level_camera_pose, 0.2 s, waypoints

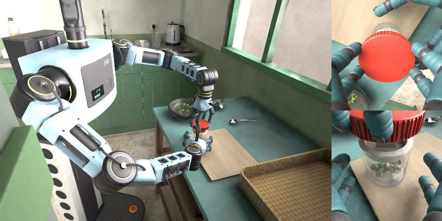R 164 583 752, 27 31 91, 96 0 -28, 96, tips 19 -56 131, 19 56 131, -19 56 131, -19 -56 131. L 172 511 781, 0 100 0, -73 0 -69, 61, tips 19 38 130, 19 -39 131, -19 -40 131, -19 40 131. Base. Camera 633, 1 50 87, 100 -2 0
R541646438527531591596500472096t500500500i500500500m500500500r500500500 L543628445500600500427500431061t500500500i500500500m500500500r500500500 B500500500

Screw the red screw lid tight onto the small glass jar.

R543648443527531591596500471086t500505500i500495500m500495500r500505500 L543628445500600500427500431046t499472494i502547483m502547483r502453483
